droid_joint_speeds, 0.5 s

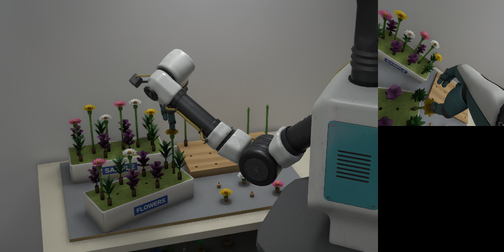R joints 40 3 86 -29 -99 39, 565 -337 222, -4 -4 -100, 61 -79 1, 43, tips 15 18 124, 24 76 125, 7 76 126, -10 40 66, -21 39 59. Torso joints 376. Base. Camera -162 1010 989, 40 -80 -46, -90 -44 -2

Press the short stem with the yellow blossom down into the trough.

[-0.06, 0.00, -0.03, 0.01, 0.07, 0.04, 0.54, 0.000, 0.000, 0.000, 0.000, 0.000, 0.000, 0.000, 0.000, 0.000, 0.000, 0.000, 0.000, 0.000, 0.000, 0.000, 0.000, 0.000, 0.000, 0.000]
